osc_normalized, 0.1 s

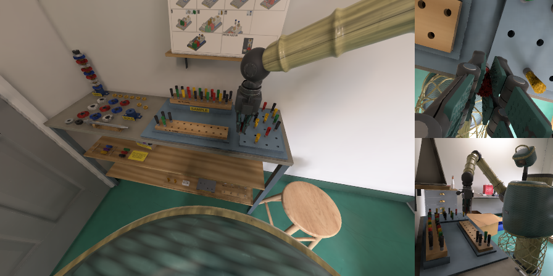R 567 -9 109, 1 0 -100, 5 -100 0, 9. Base. Camera 127 19 486, 66 17 -73, 25 -97 0

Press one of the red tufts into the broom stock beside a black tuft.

[0.014, 0.141, 0.014, 0.000, 0.000, 0.000, 1.00, 0.000, 0.000, 0.000]
